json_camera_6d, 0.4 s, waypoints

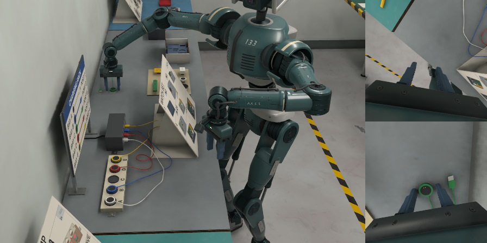R -355 -170 2210, -1 84 55, -100 3 -7, 48. L 110 100 1479, -1 83 55, -52 -47 71, 48. Base. Camera 1951, 0 -83 -56
{"right": {"position": [-0.355, -0.170, 2.210], "rotation": [0.072, 0.545, -0.835, -0.997, 0.030, -0.066], "gripper": 0.048}, "left": {"position": [0.110, 0.100, 1.479], "rotation": [-0.855, 0.279, -0.438, -0.519, -0.475, 0.711], "gripper": 0.048}, "base": [0.000, 0.000, 0.000]}

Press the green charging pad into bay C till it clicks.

{"right": {"position": [-0.355, -0.173, 2.206], "rotation": [0.062, 0.546, -0.836, -0.998, 0.029, -0.055], "gripper": 0.006}, "left": {"position": [0.109, 0.100, 1.479], "rotation": [-0.855, 0.280, -0.436, -0.518, -0.475, 0.712], "gripper": 0.048}, "base": [0.000, 0.000, 0.000]}
